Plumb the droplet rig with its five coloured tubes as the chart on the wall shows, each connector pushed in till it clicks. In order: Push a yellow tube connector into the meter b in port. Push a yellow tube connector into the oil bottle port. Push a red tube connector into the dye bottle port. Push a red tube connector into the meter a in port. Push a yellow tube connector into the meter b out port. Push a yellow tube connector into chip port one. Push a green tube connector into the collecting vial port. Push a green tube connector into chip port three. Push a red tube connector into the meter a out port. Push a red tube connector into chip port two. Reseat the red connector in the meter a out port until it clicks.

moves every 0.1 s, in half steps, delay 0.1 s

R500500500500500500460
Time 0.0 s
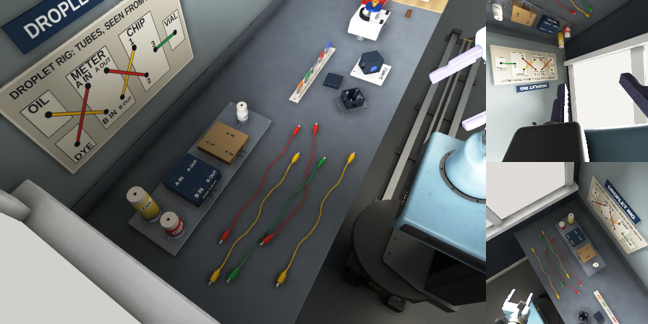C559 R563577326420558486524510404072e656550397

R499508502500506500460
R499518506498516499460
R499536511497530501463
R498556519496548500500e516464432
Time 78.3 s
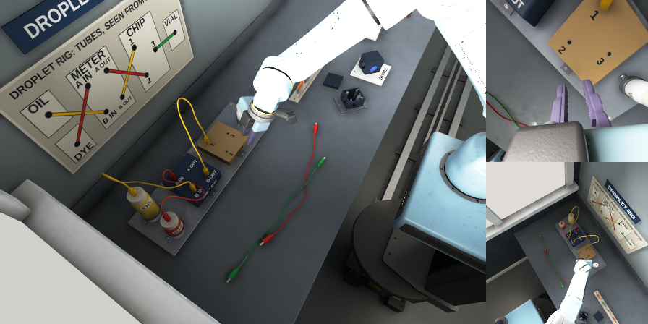C559 R496661362470594485455500589022e576563369

R593504480528480454500
R592504479529480452500
R588504477533480453500
R586504476535480454500
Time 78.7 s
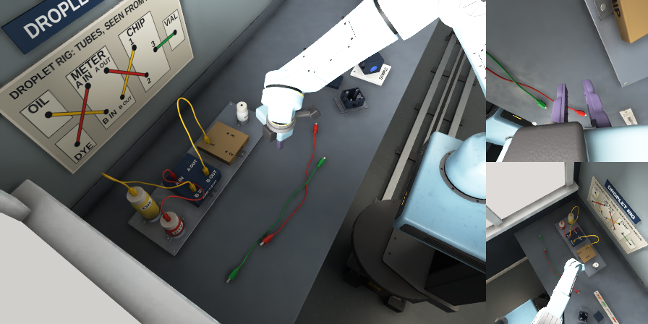C559 R516661357504600502443500582022e577558355

R580504475535482459500
R575504476536482460500
R568502472537480462500
R556504471536480466500
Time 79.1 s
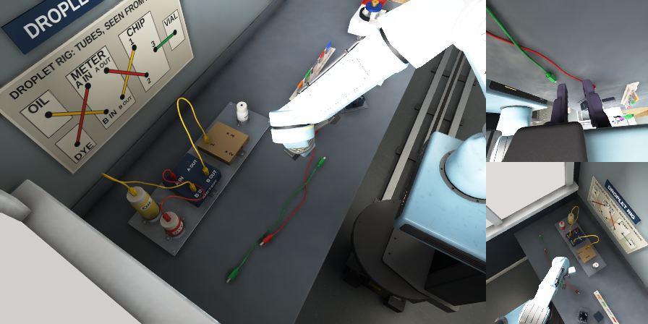C559 R533662352531590530432500573022e576559342

R539512474531482472500
R520520481523488480500
R510520489515494487500
R501514494505496494500
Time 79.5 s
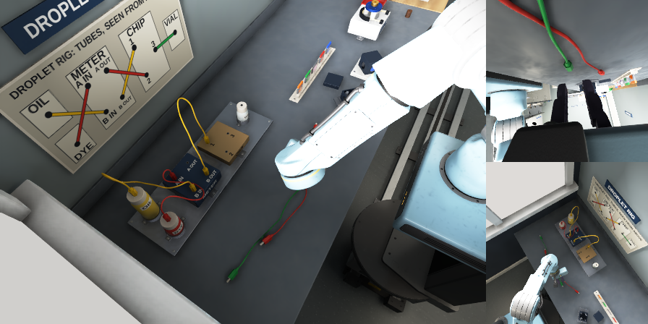C559 R542664347543574552423499564022e571563329

R498508499
R499504502501500498500
hold
R500500500
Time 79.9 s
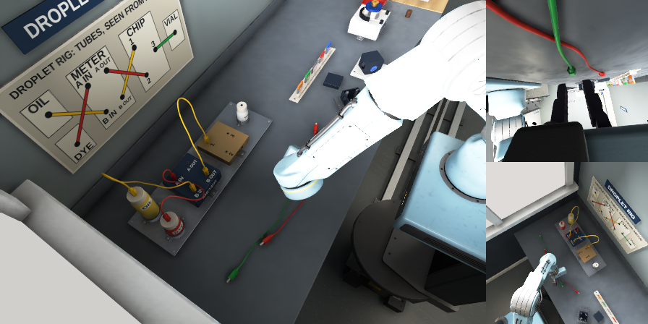C559 R542666347545571555422500563022e569566328

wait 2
R504508506
R508516511
R510524516
R512526517
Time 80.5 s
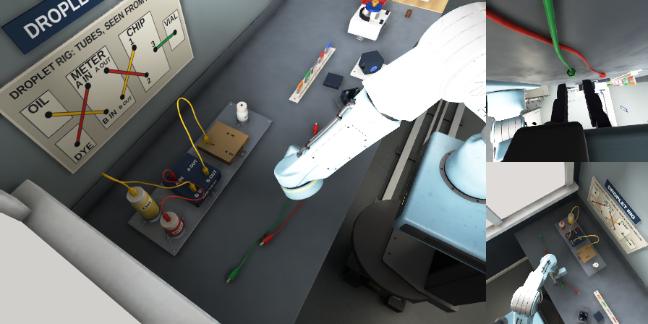C559 R543668348545570555422500563022e569566328

R509522513
R504512506
hold
hold
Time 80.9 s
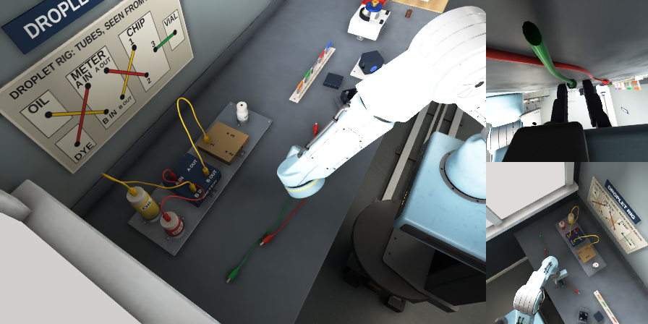C559 R545672350545570555422500563022e567568329

R500500500500498500478
hold
hold
hold
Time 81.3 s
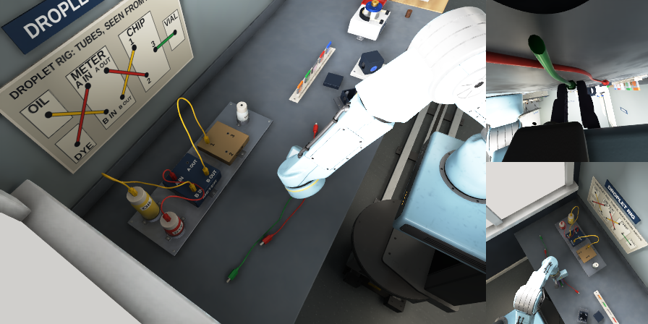C559 R545672350544570555422500562013e567568329

hold
hold
hold
hold
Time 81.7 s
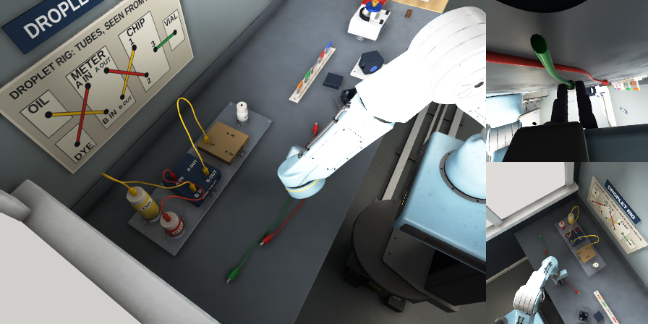C559 R545672350544570555422500562012e567568329

R497490501496504500500
R495480502488508497500
R489470510477516493500
R480464515467524491500
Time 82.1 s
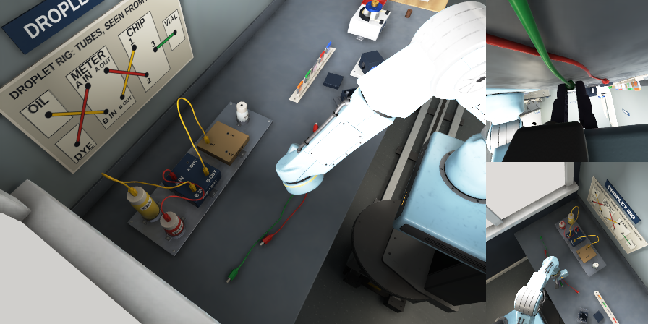C559 R544670351546572551424503564012e568567331

R470464521459530494500
R464466525452534500500
R457470531450534508500
R453470535451534515500
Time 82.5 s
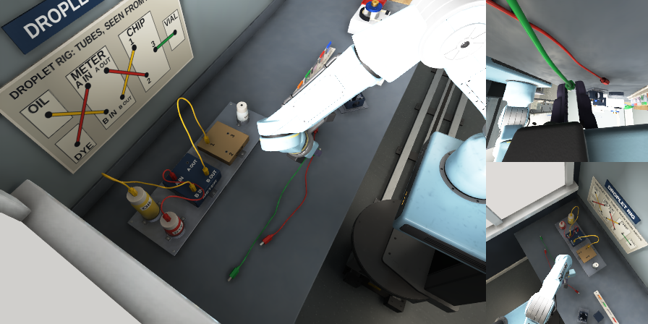C559 R538663355557580519438526574012e569565347

R450474536457534522500
R446474539462536529500
R446476539467534533500
R444476540472534536500
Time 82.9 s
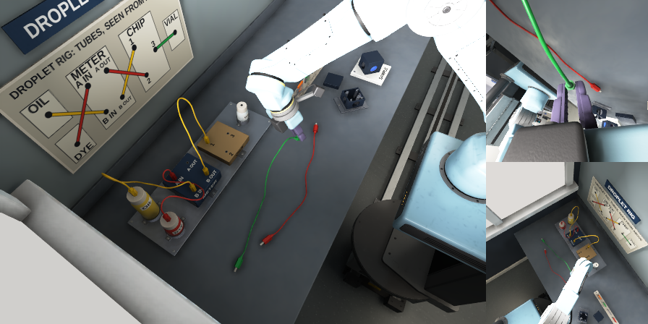C559 R528657363543588478452543577012e572565364

R440474543477536540500
R441474541481536542500
R441474541486536544500
R441478541491536547500
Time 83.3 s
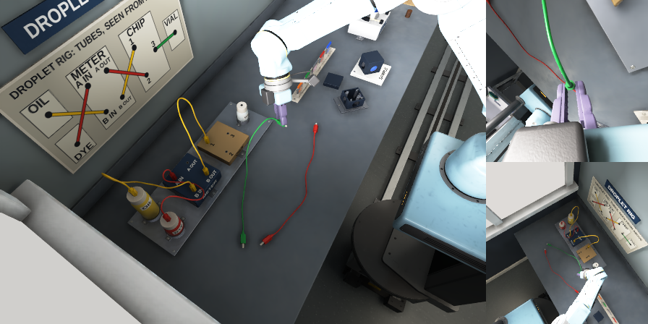C559 R515651371509589455460545580012e579564376

R446480536499534546500
R451482534506532545500
R451484534513532543500
R452486533520534542500
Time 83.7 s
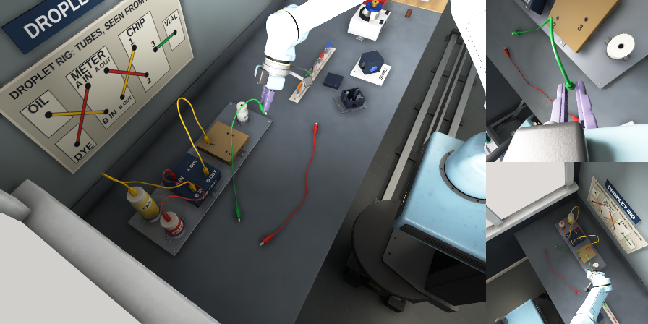C559 R503647380468584456467534588012e586561381

R452492533526534539500
R456498532529532533500e508494497
R463510527526526525500e497506505
R473518520519518516500
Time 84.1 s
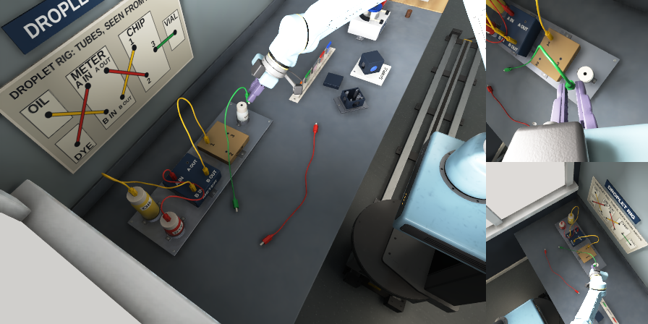C559 R493645387437576481482510598012e590558382

R483520512512510508500
R491516505
R496508500
hold
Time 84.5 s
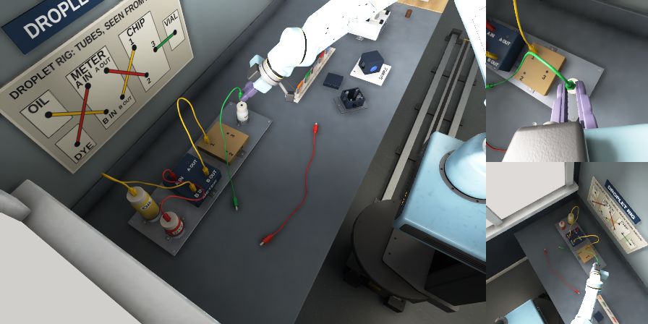C559 R489648390431572493490500600012e589561385

hold
hold
hold
hold
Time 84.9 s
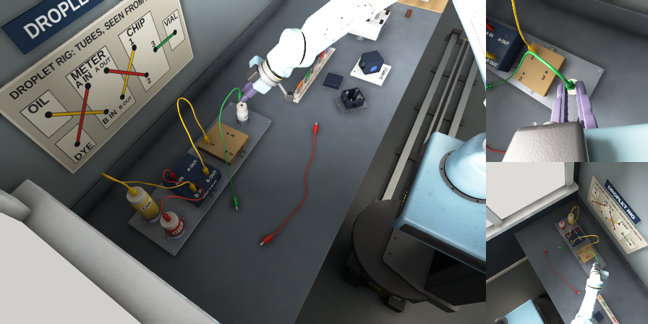C559 R489648390431572493490500600012e588561385

hold
hold
hold
hold
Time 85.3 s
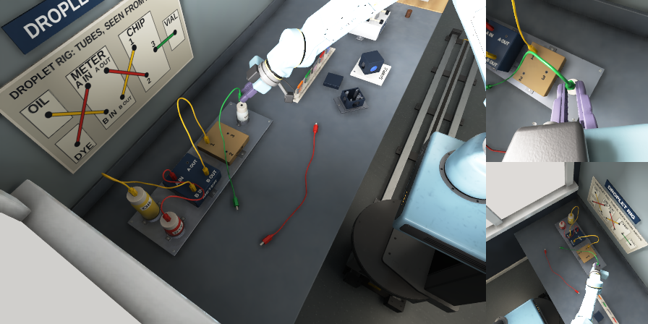C559 R489648390431572493490500600012e588561385

hold
hold
hold
hold
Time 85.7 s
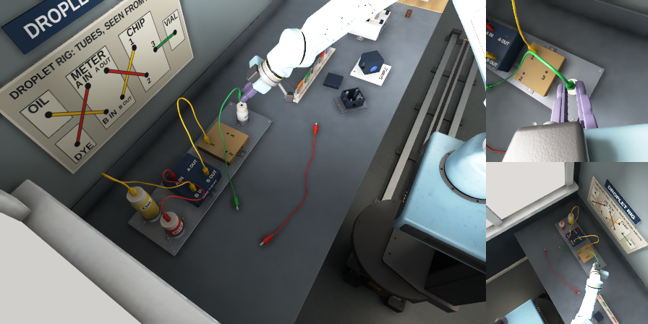C559 R489648390431572493490500600012e588561385

hold
hold
hold
hold
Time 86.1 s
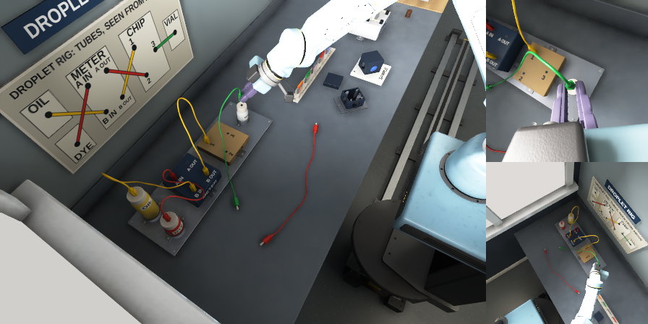C559 R489648390431572493490500600012e588561385

hold
hold
hold
hold
